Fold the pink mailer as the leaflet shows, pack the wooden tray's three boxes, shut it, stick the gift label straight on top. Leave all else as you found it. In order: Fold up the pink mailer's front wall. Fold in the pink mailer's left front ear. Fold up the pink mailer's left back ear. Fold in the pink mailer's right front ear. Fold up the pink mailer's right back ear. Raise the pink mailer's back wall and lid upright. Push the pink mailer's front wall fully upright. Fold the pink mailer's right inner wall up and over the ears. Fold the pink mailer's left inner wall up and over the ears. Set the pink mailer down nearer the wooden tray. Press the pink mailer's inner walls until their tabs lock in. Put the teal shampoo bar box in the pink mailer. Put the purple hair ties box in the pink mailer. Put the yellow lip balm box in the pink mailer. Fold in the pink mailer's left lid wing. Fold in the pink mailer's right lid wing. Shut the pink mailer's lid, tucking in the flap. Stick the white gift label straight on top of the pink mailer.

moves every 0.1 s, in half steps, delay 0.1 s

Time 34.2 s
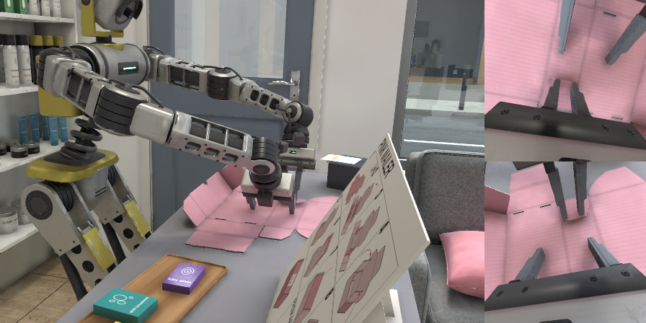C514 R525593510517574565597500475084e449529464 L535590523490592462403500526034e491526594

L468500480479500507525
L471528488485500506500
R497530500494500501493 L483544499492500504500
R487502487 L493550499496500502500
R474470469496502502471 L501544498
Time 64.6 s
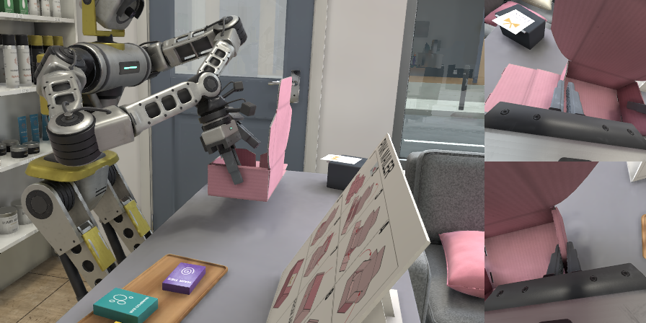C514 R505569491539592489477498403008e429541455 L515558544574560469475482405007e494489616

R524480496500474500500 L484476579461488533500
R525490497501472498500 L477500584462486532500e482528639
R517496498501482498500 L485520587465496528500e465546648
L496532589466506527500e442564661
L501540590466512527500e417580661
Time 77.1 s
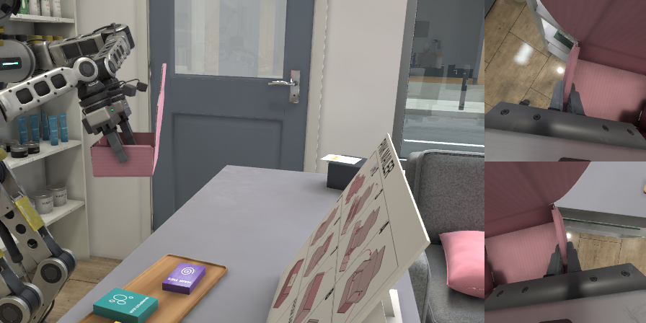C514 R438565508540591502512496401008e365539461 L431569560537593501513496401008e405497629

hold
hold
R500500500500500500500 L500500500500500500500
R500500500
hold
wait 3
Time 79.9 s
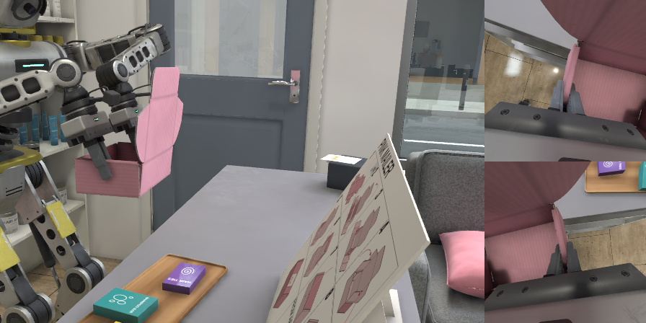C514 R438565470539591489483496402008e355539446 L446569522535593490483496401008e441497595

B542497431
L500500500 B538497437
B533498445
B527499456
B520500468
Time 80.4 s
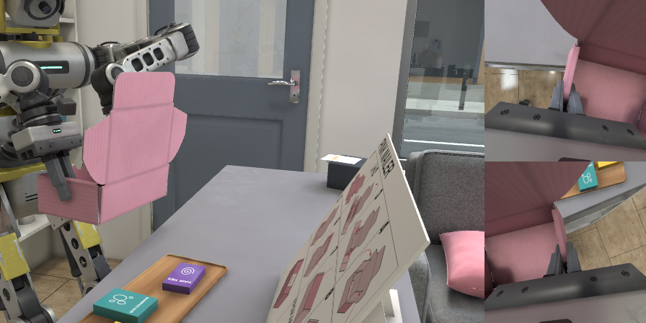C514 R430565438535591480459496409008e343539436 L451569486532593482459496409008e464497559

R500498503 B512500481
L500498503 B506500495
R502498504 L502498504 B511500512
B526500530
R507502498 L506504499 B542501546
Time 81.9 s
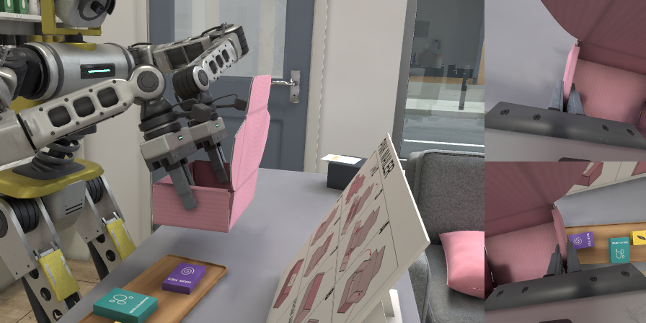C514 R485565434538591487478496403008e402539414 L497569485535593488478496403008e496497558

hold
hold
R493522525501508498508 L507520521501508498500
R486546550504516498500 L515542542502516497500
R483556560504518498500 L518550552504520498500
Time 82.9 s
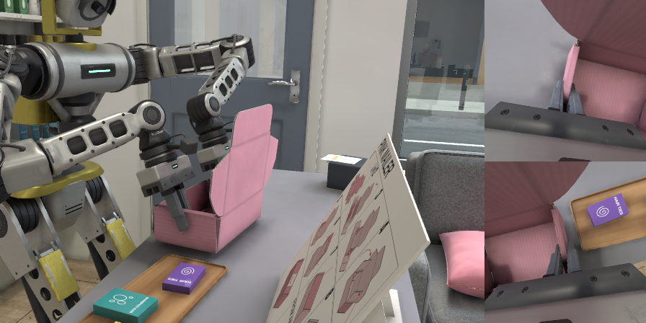C514 R480584453537591482457500410009e404550419 L502585501534593484458500409008e501503572

R500512500500500500505 L500512500
hold
hold
R504502495500500497500
R525512484493500489500
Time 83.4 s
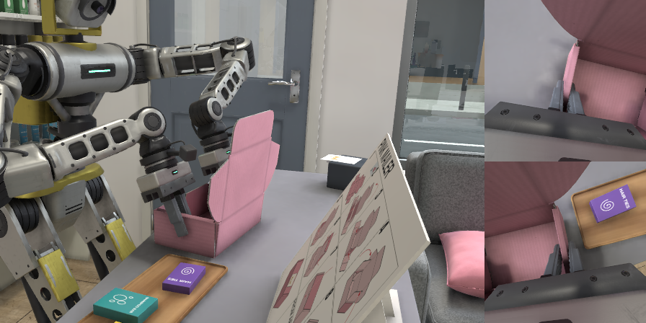C514 R480586454537591482457500410014e404551420 L502587501533593484457500410008e501505573

R543520475488502483500
R532516482493502487500
hold
R502502494498500499500
R501502496497500500497
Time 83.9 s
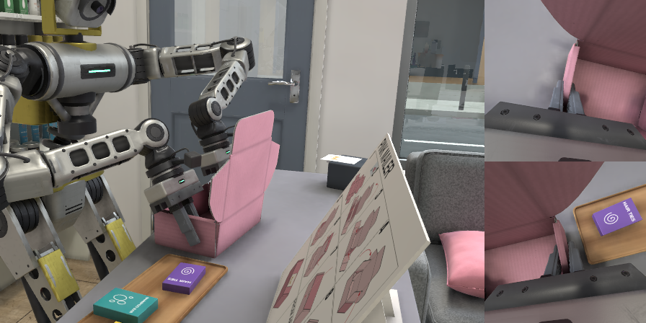C514 R486589450545586478456500410014e404553421 L502587501533593484457500410008e501505573

hold
R499500494500502500497
hold
R501504496
R501512496
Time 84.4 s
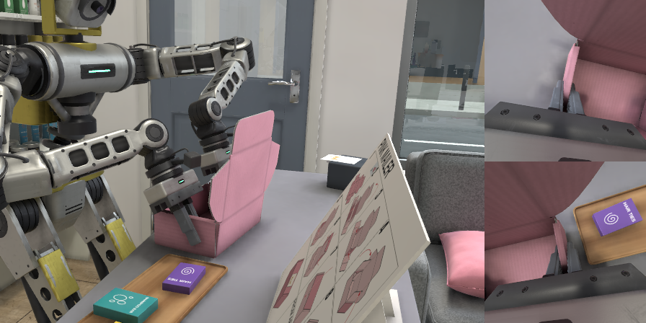C514 R486589450546586478457500410009e403553421 L502587501533593484457500410008e501505573

R501524496 L500504500498500499505
R500536497
R498544496 L506504499498500496500
R498540496 L528508487493500487500
R498538496 L547512473487500477500e498508483
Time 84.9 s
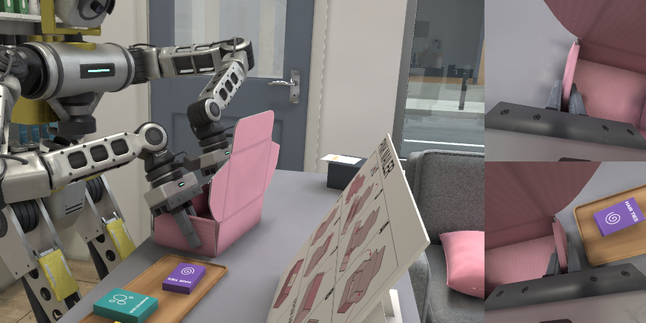C514 R487590450547586478457500410010e403554421 L503587501536592482457499410014e501505573

L536510477491500483500e498504486
L515502491e500502497
hold
L504500498500500500497
L504502498500500500496
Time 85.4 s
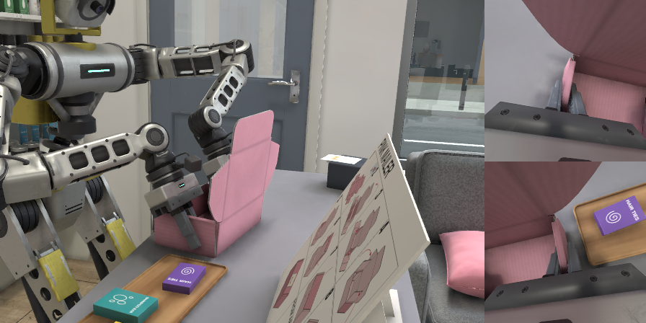C514 R486591450546586478457500410009e403554421 L508589498544587477457499410014e501507571

hold
L501502496500500500497
hold
hold
L501504496
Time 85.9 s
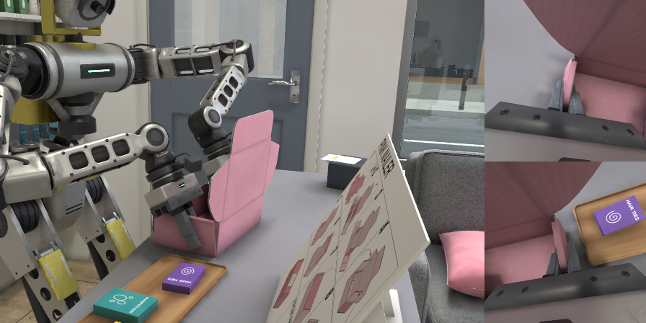C514 R486591450545586478456500410009e403554421 L509589498545587478457499410009e501507571

L501514496
L501524496
L501536496
L502546497
L502550497
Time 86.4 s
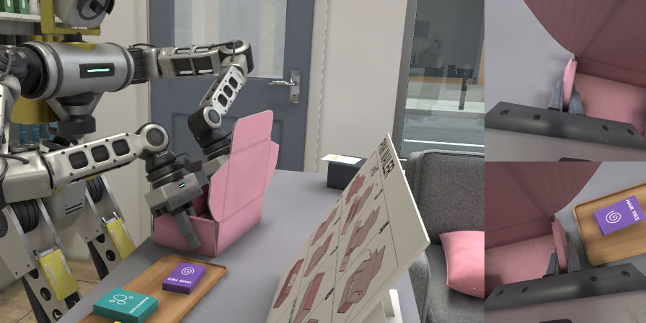C514 R486591450545586478456500410009e403554421 L509589498545586478457499410009e501507571

hold
hold
hold
hold
hold
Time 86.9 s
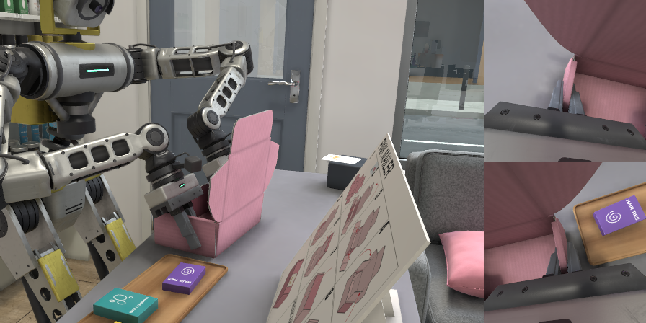C514 R486591450545586478456500410009e403554422 L509589498546586478457500410009e501508571

hold
hold
L502524497499502504505
L504504495
L505498494
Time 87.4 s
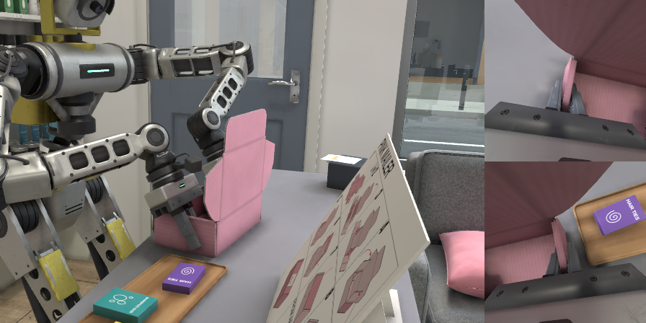C514 R486591450545587478456500410010e403554421 L508590498545586478457499410014e501508571

Le498488499
L501508498
L501516498
L503514500
hold
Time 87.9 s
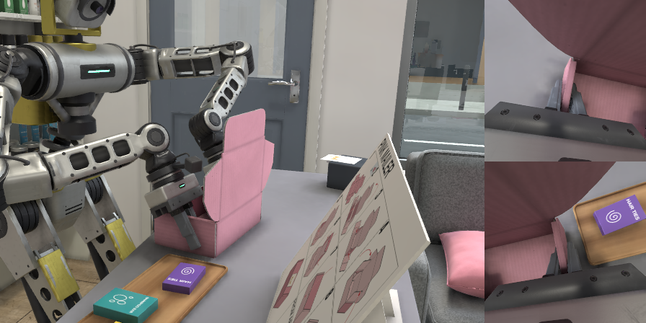C514 R486591450545587478456500410009e403554421 L509590497545586477457498410014e501508571

hold
L503506500502500501497
hold
L502506497498500499497
hold
L501506496498502499500
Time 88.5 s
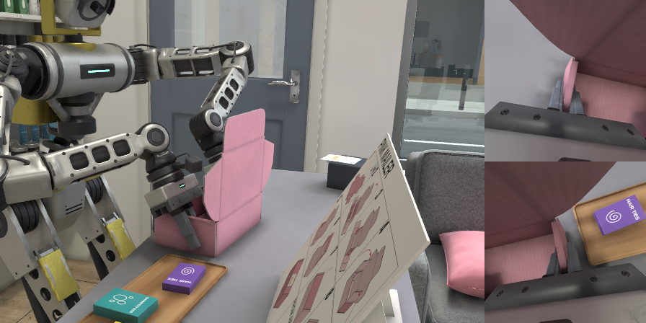C514 R486591450545587478456500410009e403554421 L509590498544587478457499410009e501508571

L501512496
L501520496
L501528496498502499496
L501536496500502500508
hold
hold
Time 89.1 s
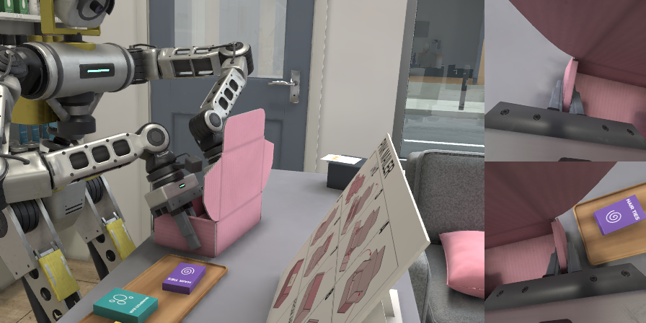C514 R486591450545587478456500410009e403554421 L509591498545587479457500410010e501508570

hold
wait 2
L502536497
L501540496
L501542496
L501544496497502498500
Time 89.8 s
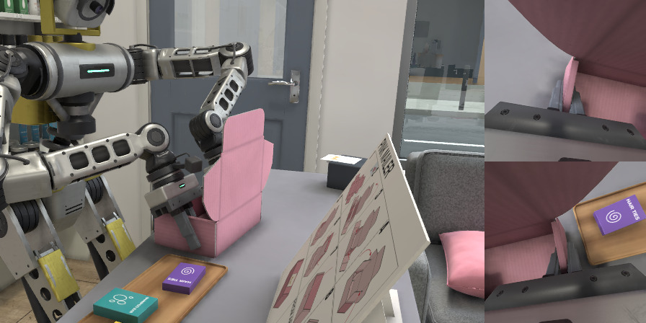C514 R486591450545587478456500410009e403554421 L509591498544587479457500410010e501509570

hold
hold
hold
R501520496 L502528497497502498510
R501508496497500498515 L502512497497502498514
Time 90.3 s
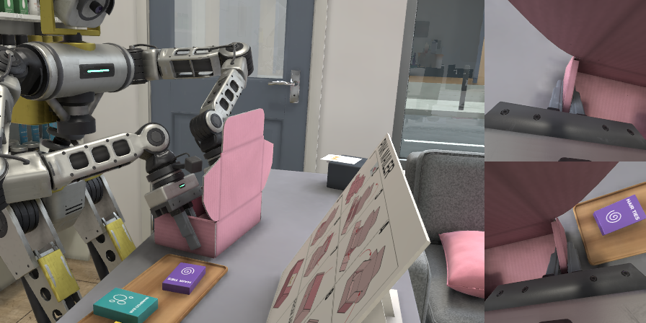C514 R486591450545587478456500410009e403554422 L509591498543588479457499410010e501509570

R502496494 L505494497
R504486495 L505480497
R502488497 L504482495496500492500
L501492498
hold
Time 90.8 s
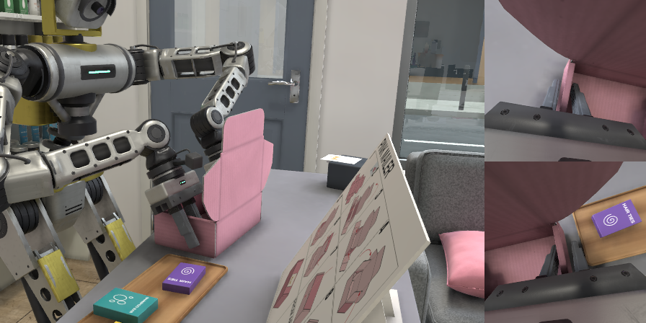C514 R487589450545586477456499410024e404553421 L509589497544587478457499410024e501508571

hold
hold
hold
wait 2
L497502500e498492493
R499502502 L497504500e500496497
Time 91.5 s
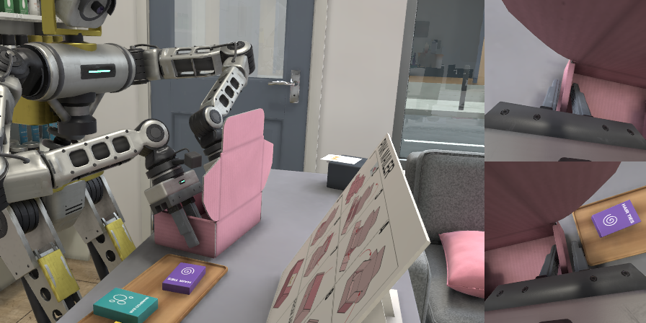C514 R487589450546586477456499410024e403553421 L509589497545587477457499410024e501508571

Le500500497
hold
hold
R484466508504500508500 L484466508504500508500
R466432517506502515500 L466432517507500513500
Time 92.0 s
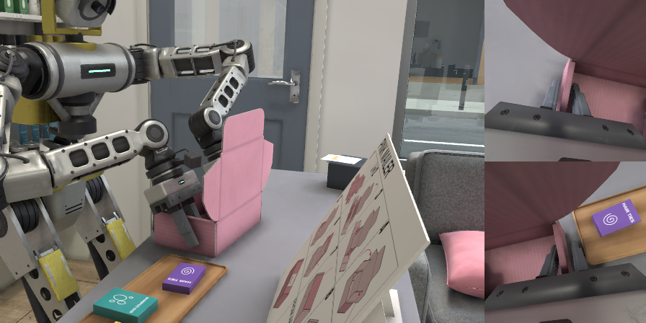C514 R486589450546586477456499410024e403553421 L509589497545587477457499410024e501507571

R458418521508500516500 L458416521508500516500
R460424515508496516535e518460486 L463424522506504515504
R471452488503482515500e496454476 L491442521490526503500
R481480462497466513540e470464474 L520462523475550490506
R488496450496458512533 L533472526466562486500
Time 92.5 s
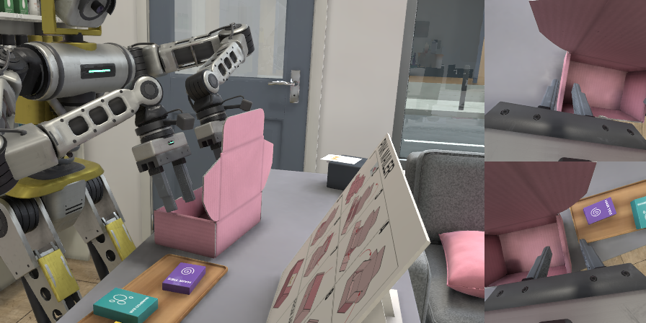C514 R477571452534593484461498408059e406544417 L501570502534591476450496414028e500496581

R489500446497458510500 L534474524464564484504e479524636
R489502446497458510500 L531478522468556485500e473522611
R490504449494456511500 L525480520473548486500e471508582
R490508451494458511500 L522484517476544489500e474496556
R489508459495464509500 L520484513481538492500e481500541
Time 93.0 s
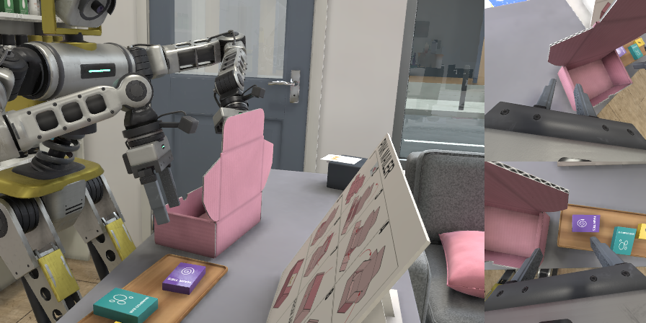C514 R474571438529595493501492400092e395538412 L509563509521573435412485455036e495500613

R492506465498470506500 L520484510485530493500e488522531
R494506469498474506500 L515488510487528494500e491552534
R492506471497476508500 L514490511488530496500e493564528
R492506465497472508500 L516488512487534494500e494568521
R491508457495464509500e496498499 L520482513482542494500e497572510
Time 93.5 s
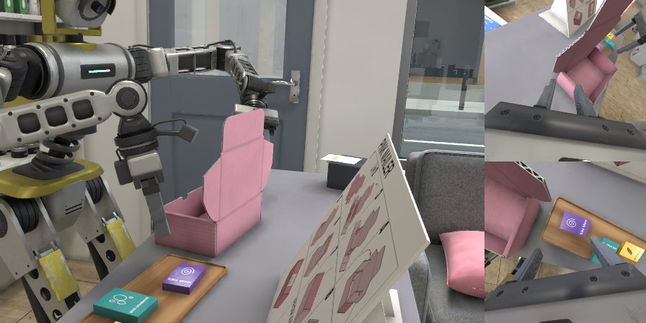C514 R472573428523597498530491405092e391535410 L515559512503561421402485485036e491509622

R488510450495458509500e494492498 L524480519481548492500e502566497
R486510443496452512500 L528476522478554493500
R484510434494444513500 L531472522473562492500
R483512428493438515500 L525474517475552493500
R484514426492436517500 L511488509485526496500
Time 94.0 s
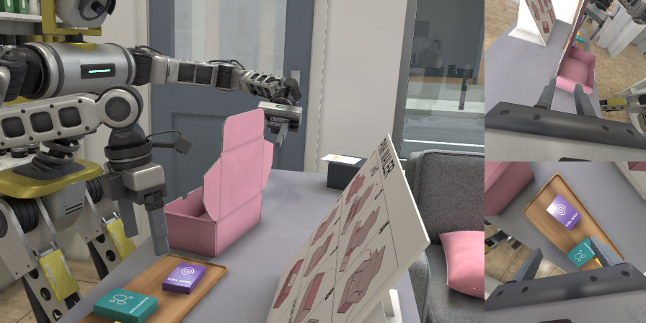C514 R468575414513599502567492426092e390533410 L522553518468546417406493532036e493524618

R484524436494444513500 L500498503497508498500
R489544453495460509500 L500500500
R494544472496476505500
R499522489498490503500
hold
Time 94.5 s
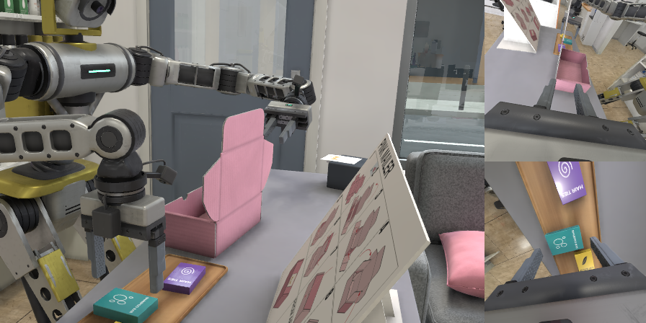C514 R465583399502600501592498461092e393533410 L523552519459542419410497544036e495525614

R500500500
hold
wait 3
R497498500
hold
R500500500
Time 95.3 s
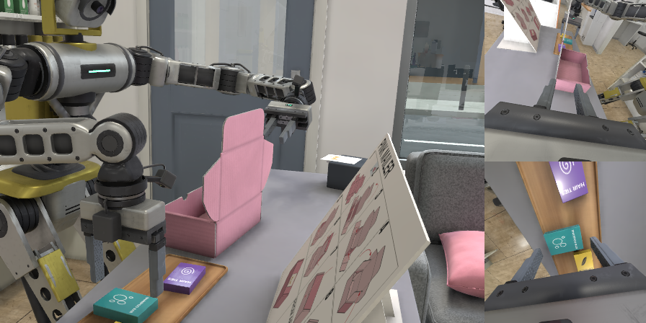C514 R465584399501600500592499462092e393533410 L523552519459542419410497544036e495525614

hold
R500504500500500500497
R500514500
R498528499500500500497
R498536499
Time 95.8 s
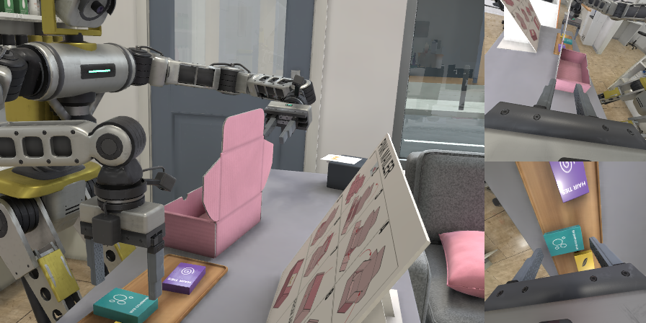C514 R465586399501600500592499462088e393534410 L523552519459542419410498544036e495525614

R501536498
R500526500
R500516500
R500508500
hold
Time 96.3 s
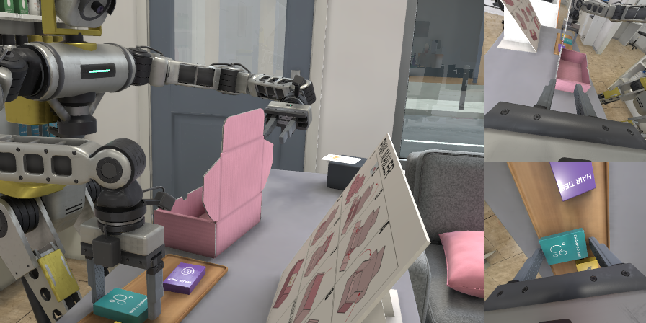C514 R464593399501600500592499462088e393536411 L523552519459542419410497544036e495525614

hold
R500500500500500500497
hold
R500498500500500500497
hold
R502500501500500500497
